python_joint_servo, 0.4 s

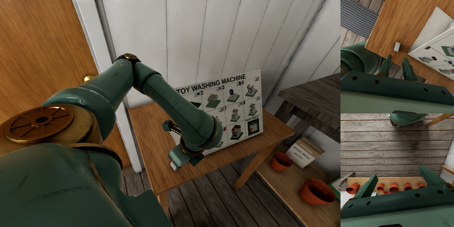R joints 103 55 -84 122 -125 118 -153, 430 -227 965, 0 0 -100, 0 100 0, 110. L joints 94 56 -101 142 114 -119 42, 327 254 853, -1 24 -97, 100 8 1, 30. Torso joints 255. Base. Head 55 42. Camera 150 69 1296, 43 61 -67, 82 -57 0
right.servo_j([1.793, 0.958, -1.458, 2.129, -2.184, 2.064, -2.663])
right.gripper.move(0.110)
left.servo_j([1.636, 0.985, -1.767, 2.471, 1.983, -2.078, 0.726])
left.gripper.move(0.030)
torso.move(0.255)
base.move(0.000, 0.000, 0.000)
head.move(0.959, 0.732)

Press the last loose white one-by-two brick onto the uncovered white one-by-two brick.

left.servo_j([1.494, 0.994, -1.795, 2.439, 1.778, -2.039, 0.617])
